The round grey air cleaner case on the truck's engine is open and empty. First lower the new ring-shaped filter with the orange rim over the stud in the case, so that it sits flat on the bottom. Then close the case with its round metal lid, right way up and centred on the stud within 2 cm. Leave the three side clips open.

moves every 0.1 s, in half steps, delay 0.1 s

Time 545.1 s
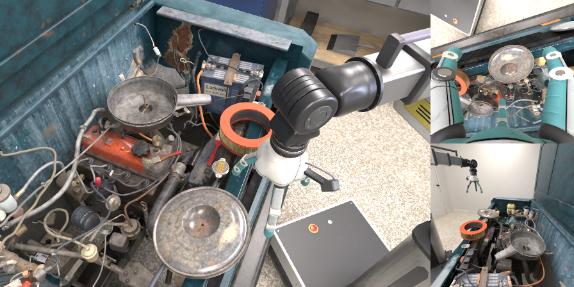C550 R536639337501600500406501465142t500418647i571541647m429541647e558577346

hold
R502500511500506500500t500504500i497498500m503498500
R504500525500514500500t500507500i494497500m506497500
R507500553500528500500t500510500i492495500m508495500
R510500583500544500500t500510500i491495500m509495500
R511500606499556502500t500509500i491495500m509495500
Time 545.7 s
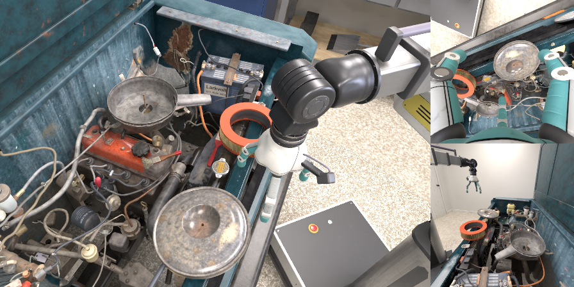C550 R537639347501600500401501483127t500429647i562536647m438536647e560577355

R513500615499562502500t500507500i491495500m509495500
R514500618500564500500t500505500i491495500m509495500
R514500618501566498500t500505500i491495500m509495500
R512500620503566500500t500506500i491495500m509495500
R514500621502566501500t500507500i491494500m509494500
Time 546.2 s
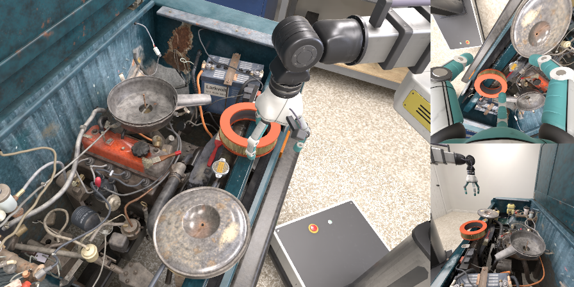C550 R541639377501600500408501540100t500439647i549528647m451528647e565577380

R515500619502568501500t500508500i490494500m510494500
R514500618500568500500t500508500i492495500m508495500
R514500618501568498500t500508500i496498500m504498500
R514500618501568498500t500508500i497499500m503499500
R514500618503568500500t500504500
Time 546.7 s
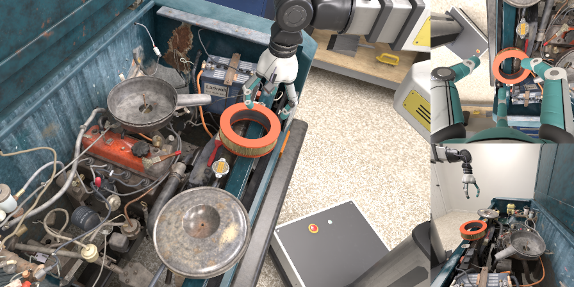C550 R545639407500600499448501585077t500451647i539523647m461523647e569577405

R512500620502568501500t500505500
R512500620502566501500t500502499i496498499m504498499
R514500618500566500500t500508499i489493498m511494498
R513500615501564498500t500502500i500499500m500500499
R513500610501562498500i503501500m497501500
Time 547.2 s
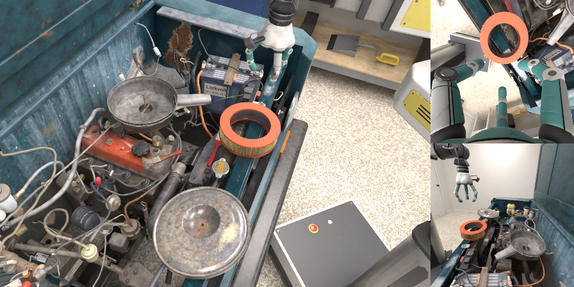C550 R548639438500600499505501600061t500458646i532518646m468519646e571577430

R510500590503552500500
R507500563502536501500i503502500
R505500534502520501500
R503500512
R500500503
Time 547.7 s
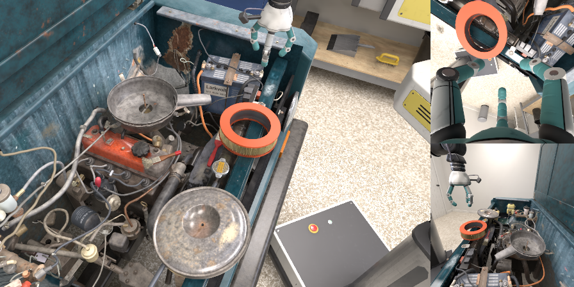C550 R550639452500600500533500594070t500457647i537521646m463521646e572577441

hold
hold
R501504498
R501514498e498514499
R500526500e497526500
R499540502e497538500
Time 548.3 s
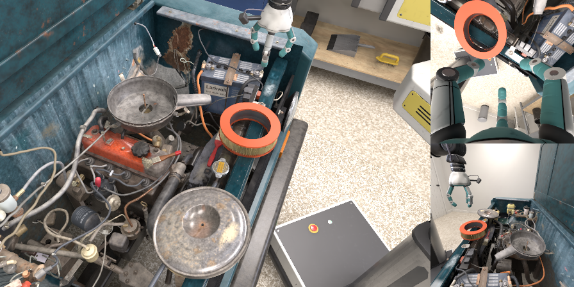C550 R550641452500600500533500594070t500457647i537521646m463521646e572580441

R500552500e497544500
R500562500e497548500
R500558500e497546500
R500560500e497546500
R500560500e499546502
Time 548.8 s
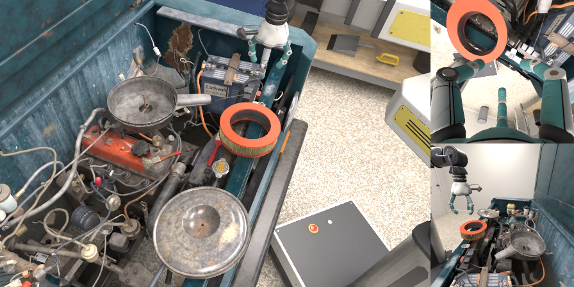C550 R550653452500600500533500594070t500457647i537521646m463521646e572592441

R500558500e499546502
R500560500e499546502
R500560500e499546502
R500560500e499546502
R500558500e499546502
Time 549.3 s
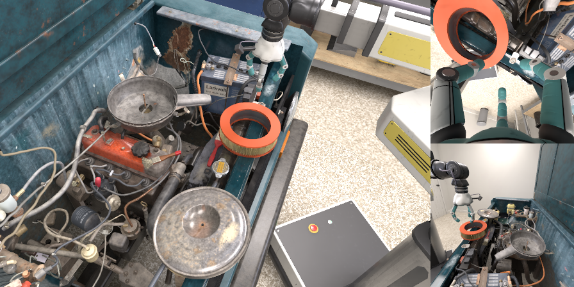C550 R550665452500600500533500594070t500457647i537521646m463521646e572605441

R500558500e499546502
R502552501e499546502
R502540501e500540500
R500522500e499522502
hold
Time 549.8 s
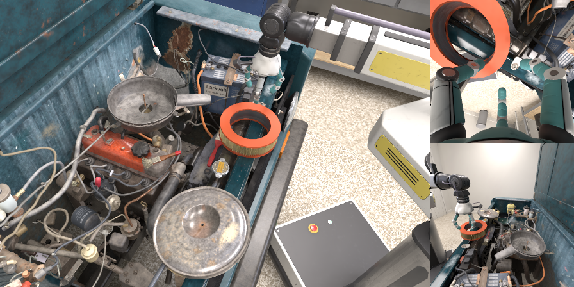C550 R550677452500600500533500594070t500457647i537521646m463521646e572615441

hold
hold
hold
R502500494
R503500490500500497500
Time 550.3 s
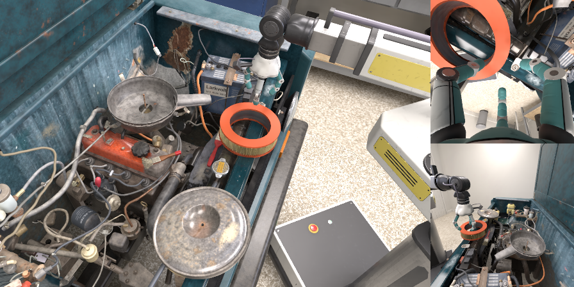C550 R550677452500600500533500594070t500457647i537521646m463521646e572615441

R502500491
R500500497500500500500
hold
hold
R500502500
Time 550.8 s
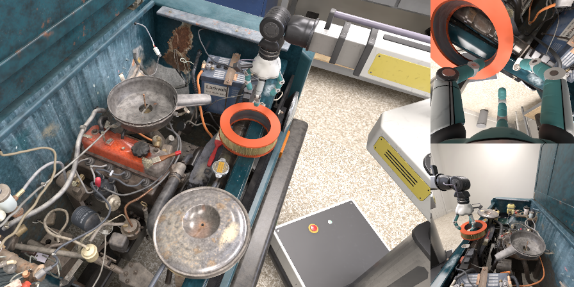C550 R550677451500600500533500594070t500457647i537521646m463521646e572615440

R500510500e500510500
R501526498e500526500
R500544500e500540500
R500554500e500548500
R500558500e499548502
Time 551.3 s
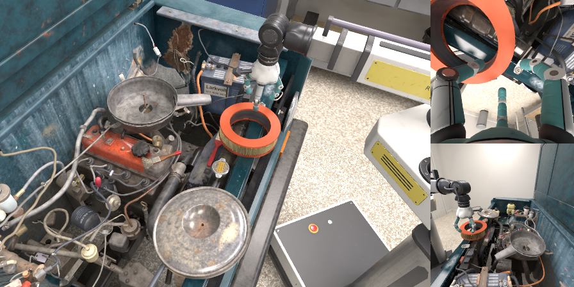C550 R550684451500600500533500594070t500457647i537521646m463521646e572622440

R500556500e500546500
R500546500e500546500
R500528500e500530500
hold
hold
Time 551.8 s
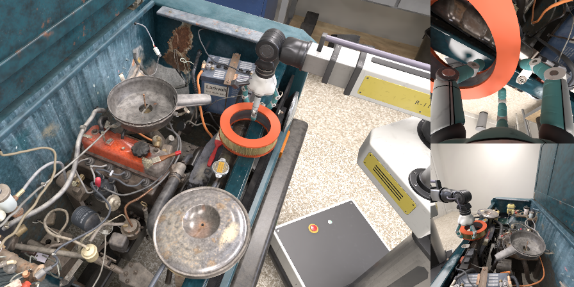C550 R550693451500600500533500594070t500457647i537521646m463521646e572631440

hold
R500500500
Rt500501500
Rt500505500i497498500m503498500
Ri496498500m504498500
Rt500505499i496498500
Rt500506500i496498500m504498500
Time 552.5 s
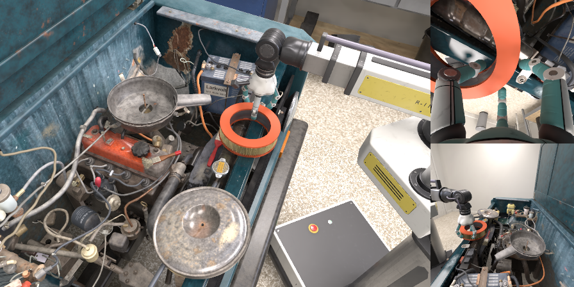C550 R550693451500600500533500594063t500461647i535520646m465520646e572631440

Rt500505500i496498500m504498500
Rt500504500i496498500m504498500
Rt500505500i496498500m504498500
Rt500505500i496498500m504498500
Rt500505500i496498500m504498500
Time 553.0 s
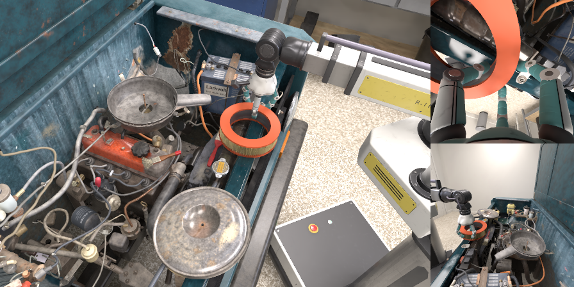C550 R550693451500600500533500594050t500468647i530517646m471517646e572631440

Rt500505500i496497500m504498500
Rt500505500i496497500m504498500
Rt500499500i496498500m503498500
Rt500499500i501500500m503498500
Ri501500500m503498501
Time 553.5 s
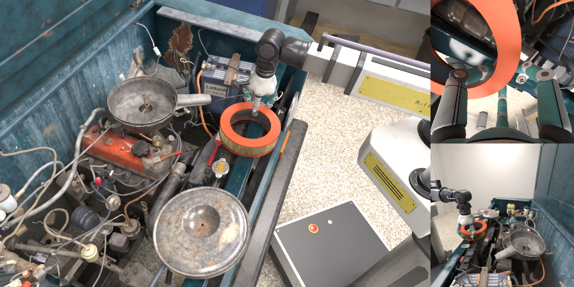C550 R550693451500600500533500594041t500472647i525515647m476514646e572631440

Rm504498500
Rm504497500
Rt500507497i491495497m508495496
Rt500515494i482490492m516490491
Ri484491493m514491493
Rt500516494i485489493m514490493
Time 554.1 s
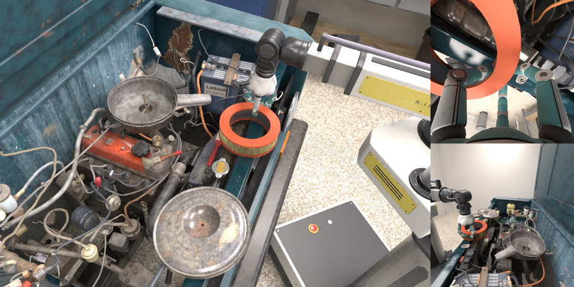C550 R550693451500600500533500594030t500474646i517514644m483512644e572631440

Rt500519492i489487493m515487491
Rt500520491i489486493m516486490
Rt500521491i489486493m515485490
Ri488486492m515484489
Rt500522490i488485492
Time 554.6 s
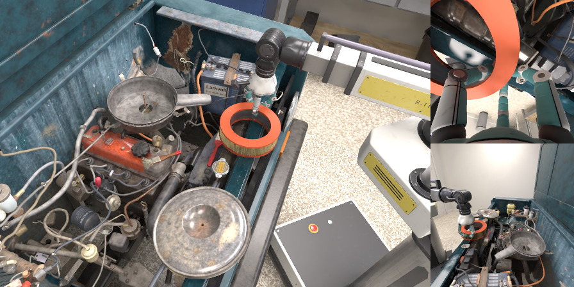C550 R550693451500600500533500594028t500474646i516513644m485512644e572631440

R500494500t500523489i487484491m515483488e500494500
R500480500m515482488e500480500
R500462500t500524488i487483490e500464500
R500452500t500526488m516481488e500454500
R500452500t500527487i487483490m515481487e500454500
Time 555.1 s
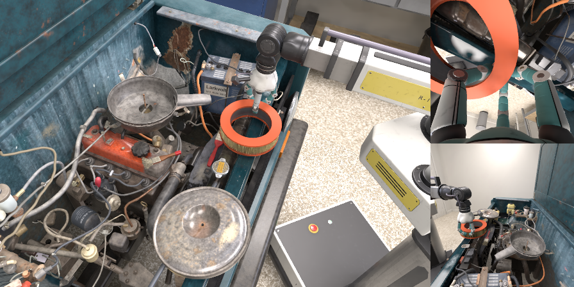C550 R550686451500600500533500594027t500473646i516512644m486512644e572625440

R500466500t500528486i485481488m517479485e500468500
Rm518479485
Rm517479485
Ri486481489
hold
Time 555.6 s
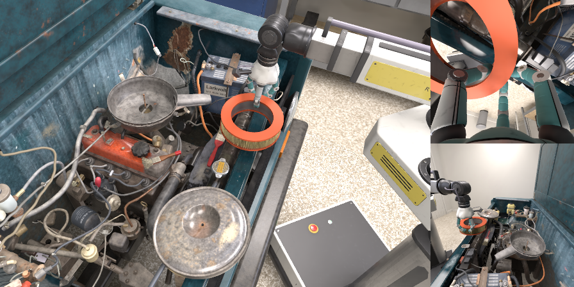C550 R550682451500600500533499594027t500473646i515512644m486511644e572620440

Ri487481489m516478486
R496500502
R484500508
R465500516i488481490m515477486
R438500529
R415500539t500528485i489481490m514477486
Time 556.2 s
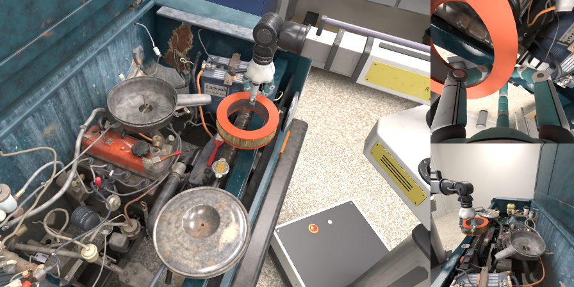C550 R543682454500600500533499594027t500473646i515511644m486511644e565620443

R402500547
R399500547i490481491m513477487
R399500547
R398500549499500502500t500529485i492481491m513477487
R398500549
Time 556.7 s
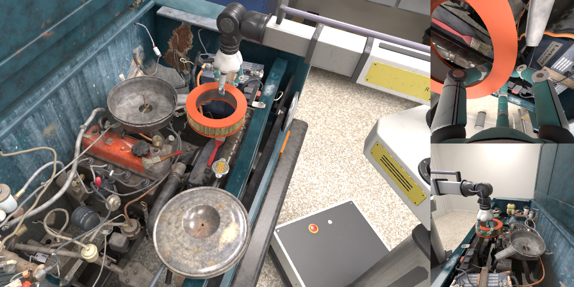C550 R517682466501600500533500594027t500472646i515511643m486510644e539620455

R398500549
R398500546i493481492m511477488
R397500547
R398500549499500502500
R399500547
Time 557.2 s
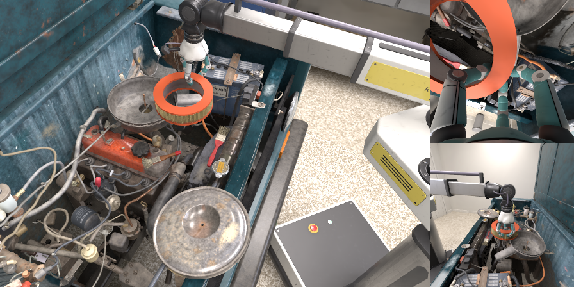C550 R491682479500600500533500594027t500472646i516510644m486510644e513620468

R399500547t500530484i494480492
R399500547
R403500545
R414500541
R437500530
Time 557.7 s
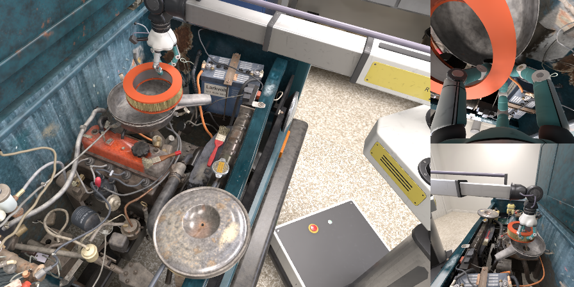C550 R466682490500600500533500594027t500471646i516510644m487510644e488620480

R461500518
R484498508
hold
hold
R498500503
R492500504i495481493m510478489
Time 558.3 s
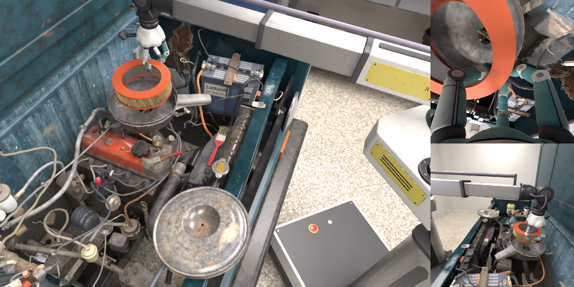C550 R461682493500600500533500594027t500471646i516510644m487510644e483620482

R491500506
R492500504
hold
hold
R500500500
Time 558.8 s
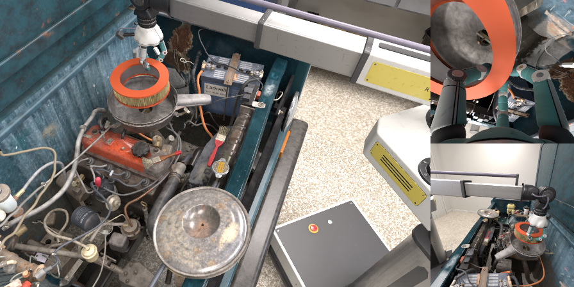C550 R459682494500600500533500594027t500471646i516509644m487510644e481620483

hold
Rt499531484
R500508500e499510502
R500522500e499522502
R500538500e500538503
R500550500t499532483e500544503
R501560498e500548503
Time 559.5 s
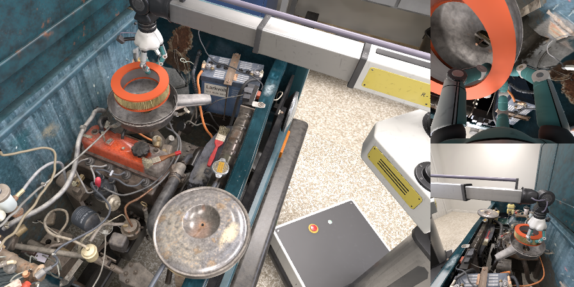C550 R459689494500600500533500594027t500471646i516510644m487510644e481627483

R500560500e500548503
R500558500e500546503
R502558501e500546503
R502560501e502546501
R500558500e500546503
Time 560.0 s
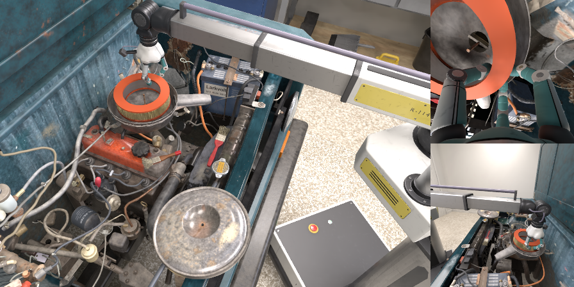C550 R459701494500600500533500594027t500471646i516510644m487510644e481640483

R500556500e499546502
R501548498e500546500
R501534498e502536501
hold
hold
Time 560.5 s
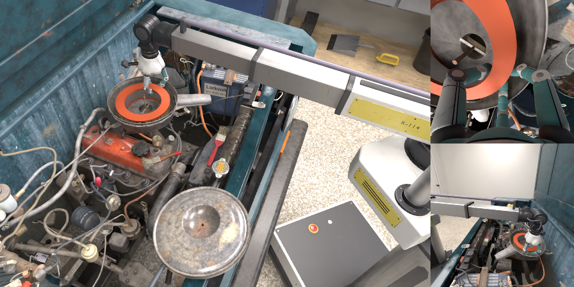C550 R458711493500600500533500594027t500472646i517510644m487510644e481649483

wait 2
R500500503t499529485i493485494m512482490
Rt500514495i497494498m505491496
Rt500499500i500499500m499500500
Ri501500500
Rm499500500
Rt500501500i502501500m499501500
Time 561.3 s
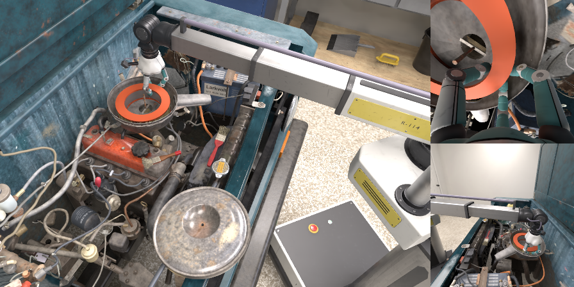C550 R458711493500600500533500594029t500468647i517510644m486510644e481649483

Rt500500499i503502500m498501500
Rt500499499i504502500m496502500
Rt500499499i505503500m496503500
R502502504m495503500
Ri505504501
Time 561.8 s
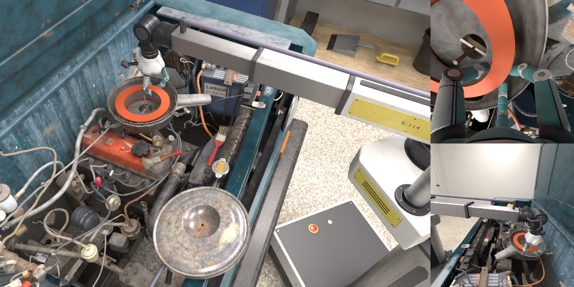C550 R458711493500600500533500594032t500467646i518510643m485510643e481649483

Rm496504501
Ri505504501m496504501
Ri505504502m496505502
Rt500501500m495505502
Rt500502500i505504502
R502492507i505504502e501492506
R502478507t500502500m496505502e501478506
R502460507t500502500i504504501e501462506
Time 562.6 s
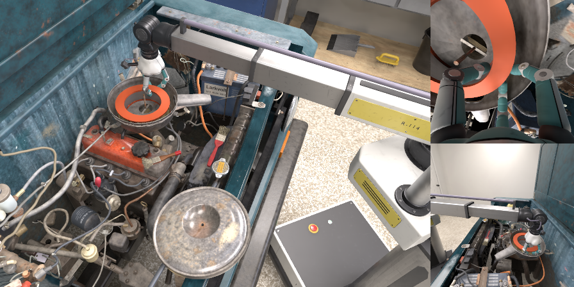C550 R458710493500600500533500594036t500468646i522511645m482512644e481647483

R502450504t500502500i502504501e501454506
R500448503i500501500e500452503
R500456500i501500500m496500500e500458500
R500472497t500499501i501500501m495500501e498474499
Ri502500501m495500501
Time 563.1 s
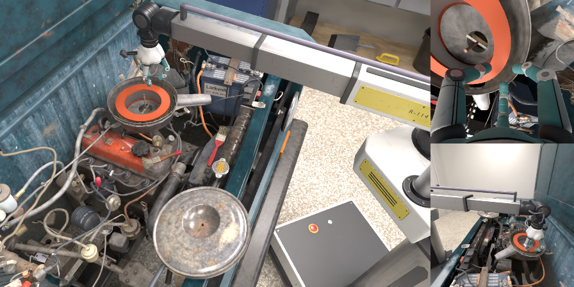C550 R459699494500600500533500594041t500470646i524515645m478516646e481637484

Ri502501501
R500502500
Rm499500500
Rm499500500
R504500495502498501500t500497500i503502500m496501500
R512500484503492502500t500494500i506503500m494503500
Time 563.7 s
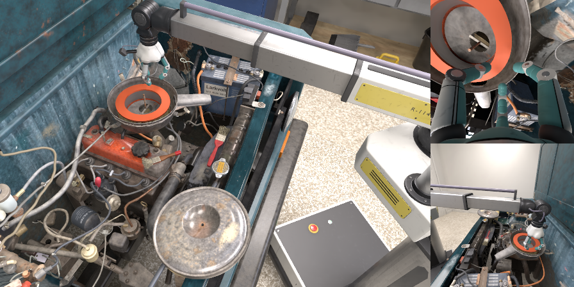C550 R459698494500600500533500595045t500469647i526515646m474516646e481637483

R523500462505482506500t500491500i509505500m491505500
R534498438508472509500t500491500i508505500m492505500
R542496421510464513500
R546496409512460514500
R547496405512460514500
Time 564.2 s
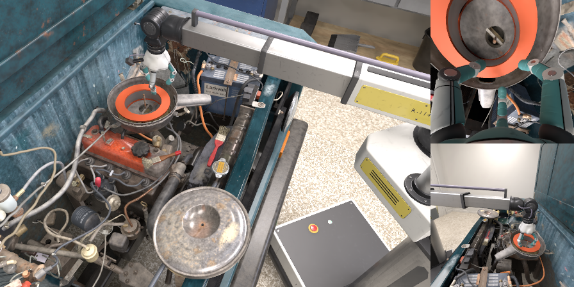C550 R466698480492600505511496599067t500458647i536521646m464521646e496637465

R546494402514460515500
R546492399514458515500
R544490395512458514500
R543490393512458514500
R543488390512460514500
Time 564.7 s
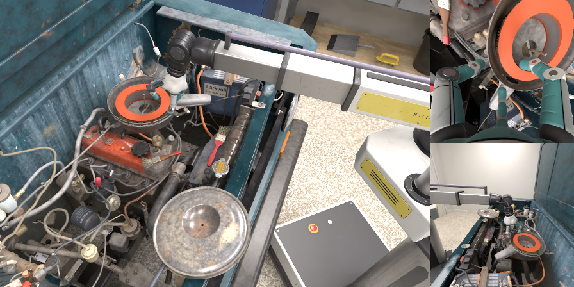C550 R477696454476596511476483596068t500458647i536521646m464521646e517637438

R546488387512460514500
R544488385512460514500
R545488381512458514500
R546486379512458514500
R547484375512458514500
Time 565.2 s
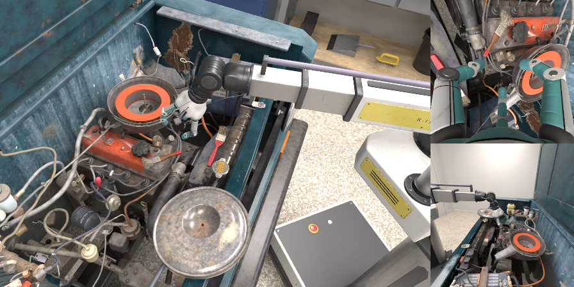C550 R488693424460591510447468578068t500458647i536521646m464521646e539637412

R548484373512460514500
R550484370512458514500
R552484369512458514500
R554484365512458514500
R556484362512460514500
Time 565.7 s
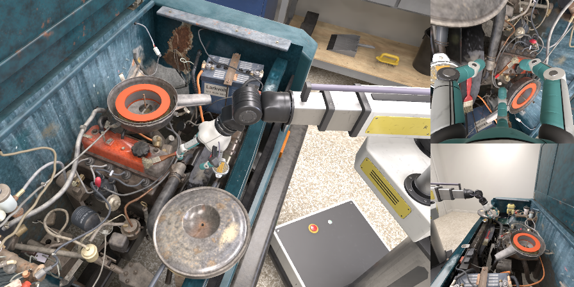C550 R500689391447585503427453550068t500458647i536521646m464521646e559637387

R559482362512458514500
R562482359512458514500
R563484357512458514500
R564484355510458513500
R567484358510458513500
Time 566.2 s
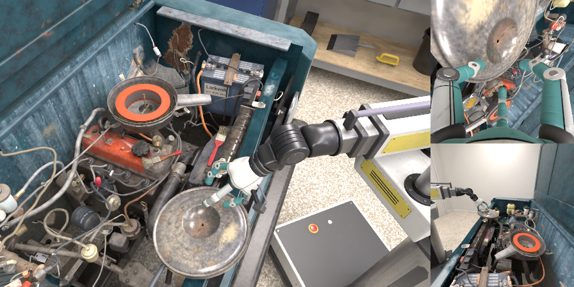C550 R515684354437578491422439515068t500458647i536521646m464521646e579637364

R568486363510460513500
R558488383509468512500
R541492416505476506500
R525496451502486504500
R510498480
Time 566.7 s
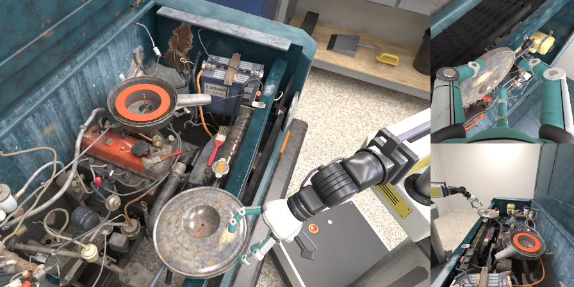C550 R529682325435573479428432489068t500458647i537521646m464521646e591637349

R502498497500498500500
hold
hold
R500504500
R500518500e499518502
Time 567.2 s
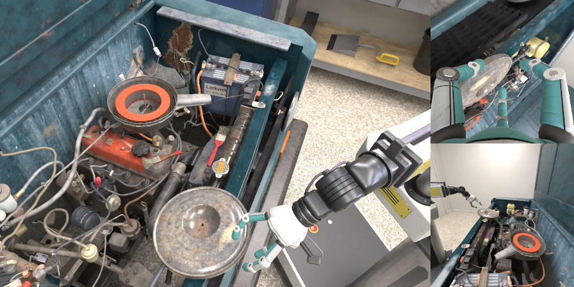C550 R530682324435573478428432487068t500458647i536521646m464521646e591637349

R500534500e500534500
R500544500e500544500
R500540500e500542500
R500528500e500528500
hold
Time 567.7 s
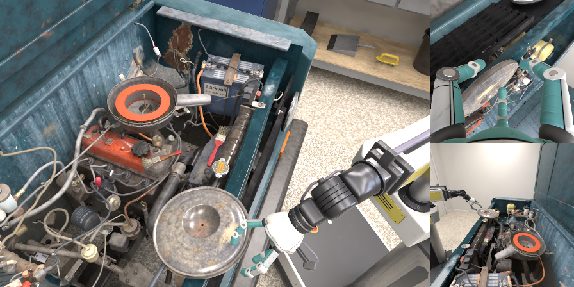C550 R530690324435573478428432487068t500458647i536521646m464521646e591646349

hold
hold
R498500509500506500500
R497502520500512497500
R495506534501518496500
